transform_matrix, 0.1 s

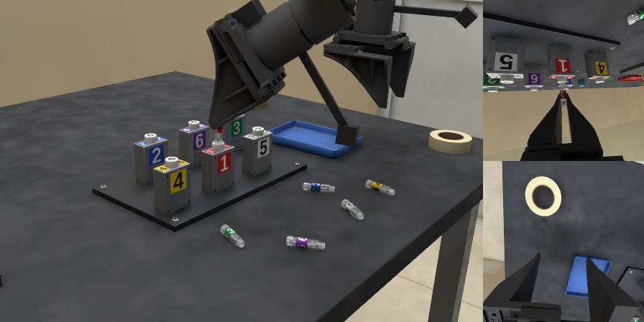R 397 -301 79, 2 0 -100, 1 100 0, 75. L 504 6 97, 79 23 -57, -28 96 0, 9. Camera 132 534 295, 50 -78 -36, -84 -55 2
right matrix: -1.000 0.005 0.022 0.397 0.006 1.000 0.003 -0.301 -0.022 0.003 -1.000 0.079; gripper: 0.075
left matrix: -0.548 -0.277 0.789 0.504 -0.156 0.961 0.229 0.006 -0.822 0.003 -0.570 0.097; gripper: 0.009

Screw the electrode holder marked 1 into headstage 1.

right matrix: -1.000 0.006 0.022 0.398 0.006 1.000 0.003 -0.302 -0.022 0.003 -1.000 0.079
left matrix: -0.574 -0.023 0.819 0.504 -0.009 1.000 0.022 0.007 -0.819 0.005 -0.574 0.097; gripper: 0.005
